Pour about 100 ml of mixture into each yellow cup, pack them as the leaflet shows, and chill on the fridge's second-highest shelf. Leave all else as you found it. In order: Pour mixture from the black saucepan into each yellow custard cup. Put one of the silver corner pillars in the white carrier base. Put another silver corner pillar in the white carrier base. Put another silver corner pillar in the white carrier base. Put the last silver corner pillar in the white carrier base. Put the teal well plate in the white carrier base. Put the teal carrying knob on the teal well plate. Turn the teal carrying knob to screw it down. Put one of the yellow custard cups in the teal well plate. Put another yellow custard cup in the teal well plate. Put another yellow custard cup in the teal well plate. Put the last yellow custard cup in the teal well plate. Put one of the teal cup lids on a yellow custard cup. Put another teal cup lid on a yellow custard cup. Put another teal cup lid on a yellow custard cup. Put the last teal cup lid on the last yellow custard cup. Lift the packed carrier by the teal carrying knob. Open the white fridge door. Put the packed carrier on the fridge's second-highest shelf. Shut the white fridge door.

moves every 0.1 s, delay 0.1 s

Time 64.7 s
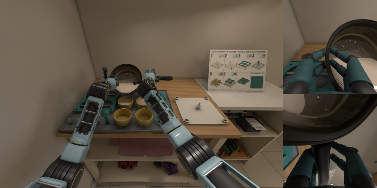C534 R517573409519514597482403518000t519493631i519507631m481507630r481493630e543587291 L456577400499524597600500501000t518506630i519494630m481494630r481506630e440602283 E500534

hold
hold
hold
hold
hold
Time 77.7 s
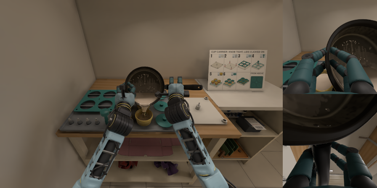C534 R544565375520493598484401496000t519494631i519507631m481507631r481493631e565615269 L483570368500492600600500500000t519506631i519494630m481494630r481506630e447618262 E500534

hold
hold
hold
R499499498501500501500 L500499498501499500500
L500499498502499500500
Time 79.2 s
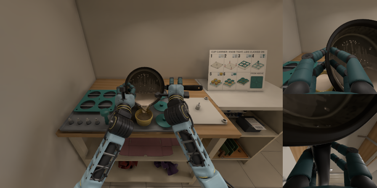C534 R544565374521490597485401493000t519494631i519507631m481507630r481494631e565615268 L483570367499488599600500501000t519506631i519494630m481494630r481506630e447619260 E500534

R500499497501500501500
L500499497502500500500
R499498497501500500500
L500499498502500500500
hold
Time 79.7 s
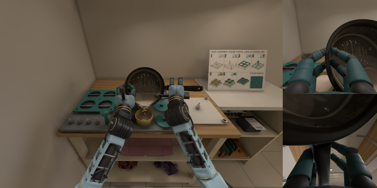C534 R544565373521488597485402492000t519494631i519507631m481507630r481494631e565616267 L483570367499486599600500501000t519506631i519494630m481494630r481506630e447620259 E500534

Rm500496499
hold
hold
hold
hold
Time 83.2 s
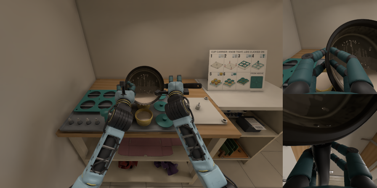C534 R544565377520498598484401502000t519494631i519507630m481507630r481494630e564613272 L483569370499501600600500501000t518506630i519494630m481494630r481506630e449616265 E500534

R496501514489500499500 L497498511486500500500
R496502515488499500500 L496499513484500500500e507481525
R495503516486499500500 L496500514482500500500
R495504517485499500500 L496500515480500500500
R495505518484499499500 L496501515479500500500
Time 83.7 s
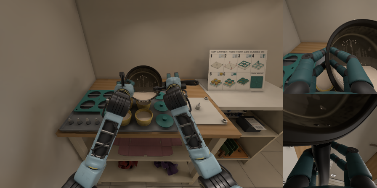C534 R543566384520513597483403516000t519494631i519507630m481507630r481494630e561607279 L482570375499522597600499501000t518506630i519494630m481494630r481506630e453610274 E500534

R495507517484499499500 L496502514479500500500
R495508516484498499500 L495502513478500500500
R495508514484498500500 L495503511478500500500e506466526
R495508512484498500500m500496499 L496503510479500500500e499464526
R495507510484498500500 L496502509480500500500e495463525
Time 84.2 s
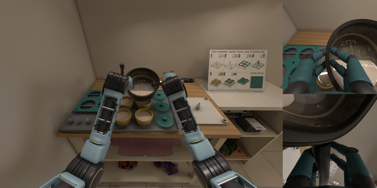C534 R540571392518537591480410540000t519494631i519507630m481507630r481494630e557596288 L480573382499555583600499501000t518506630i519494630m481494630r481507630e457594287 E500534

R495507509485499500500 L495501508481500500500e496463522
R495506507486499500500 L495500506482500500500
R496505506488499501500 L496500505484501500500
R497504504490499501500 L497500503486501500500
R497502502492499501500 L498500502489501500500
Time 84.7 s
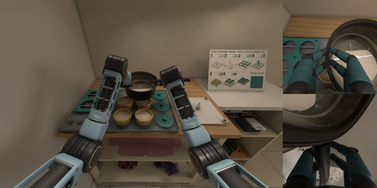C534 R538575396517554582479420557000t519494631i519507630m481507630r481494631e553588293 L478575386499576565600500502000t518506630i519494630m481494630r481507630e457580295 E500534

R498501501494499500500 L498499500492500500500
R498500500496500500500t500504498 L499499499495500500500
hold
hold
R500498498499500500500
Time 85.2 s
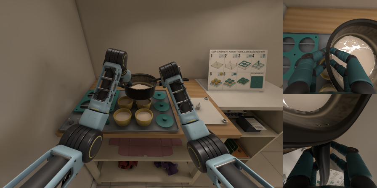C534 R538576397516560579479424562000t519494631i519507630m481507630r481494631e553585294 L477576387499582557600499502000t518506630i519494630m481494630r481507630e457575296 E500534

hold
hold
hold
L500497498
R500494497e502493501 L500494498e500493501
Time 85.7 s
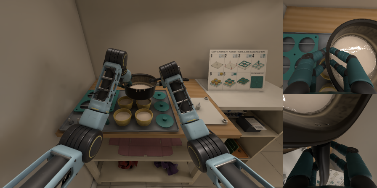C534 R538576397516560578478425562000t519493631i519507630m481507630r481494631e553585294 L477576387499582557600499502000t518506630i519494630m481494630r481507630e457575296 E500534

R499487497e502486501 L500487498e500486501
R500478498e501477501 L500478497e500477501
R499470498e500470502 L500469497e500470501
R499464498e499466503 L500464497e500465502
R499465498e499467503 L500465498e500466502
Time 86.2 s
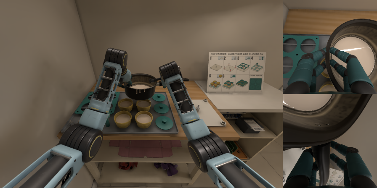C534 R538576397516560578478425562000t519493631i519507630m481507630r481494631e553583294 L477575386499582557600500502000t518506630i519494630m481494630r481507630e457573296 E500534

R500469498e499470502 L500470498e500470501
R500472498e499472501 L500473498e500472501
R500473498e499472501 L500474498e500473500
R500476498e499473500 L500476498e500474500
R499482498e500478499 L500482498e500480499
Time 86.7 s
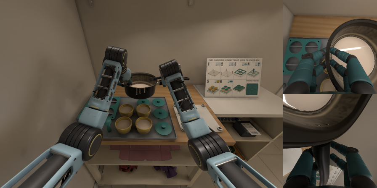C534 R538575397516560578478425562000t519493631i519507630m481507630r481494631e553583294 L477574387499582557600500502000t518506630i519494630m481494630r481507630e457573296 E500534

hold
hold
hold
Rm500497498
L500497497
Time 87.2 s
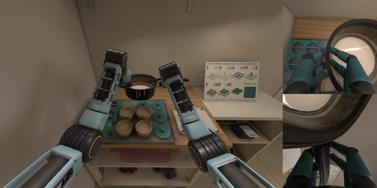C534 R538577397516560578478425562000t519493631i519507630m481507630r481494631e553585294 L477576387499582557600500502000t518506630i519494630m481494630r481507630e457575296 E500534

hold
Rm500497499 B502499500
B508495500
B517488500
B527481499
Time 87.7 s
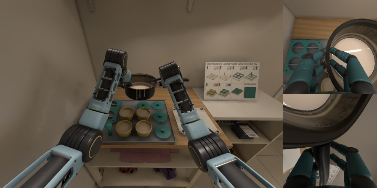C534 R538576398516560579478425562000t519493631i519507630m481507630r481494630e555585297 L478575387500582558600499502000t518506630i519494630m481494630r481507630e459575298 E500534

B536475499
B543470498
B548467499
B551465498
B551464499
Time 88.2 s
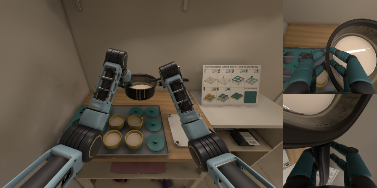C534 R538577398516560578478425562000t519493631i519507630m481507630r481494630e553585294 L477576387499582557600499502000t518506630i519494630m481494630r481507630e457575296 E500534

B550465498
Rm500496499 B547467499
B542471499
B535476499
B526482499
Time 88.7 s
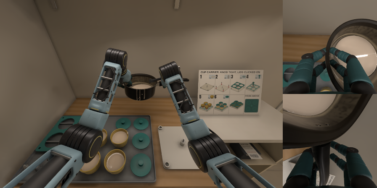C534 R537577397516560578478425562000t519493631i519507630m481507631r481494631e554585295 L477576386499582557600500502000t518506630i519494630m481494630r481507630e458575297 E500534

B516489499
hold
hold
hold
hold
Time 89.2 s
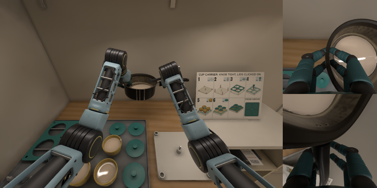C534 R538576397516560578478425562000t519493631i519507630m481507631r481494631e553585294 L477575386499582557600500502000t518506630i519494630m481494630r481507630e457575296 E500534

hold
hold
hold
hold
R499502499500500500500 L498501499
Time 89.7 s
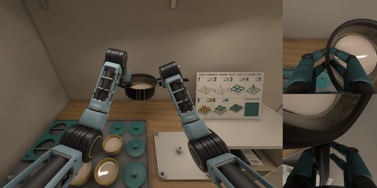C534 R538577397516560578478425562000t519493631i519507630m481507631r481494631e553585294 L477576386499582557600500502000t518506630i519494630m481494630r481507630e457575296 E500534

R498507503 L497506502500500500500
R495515509 L495515508
R493521513 L493522512
R492528515i500497498 L492528514
R492532515500499500500 L492532514501500500500
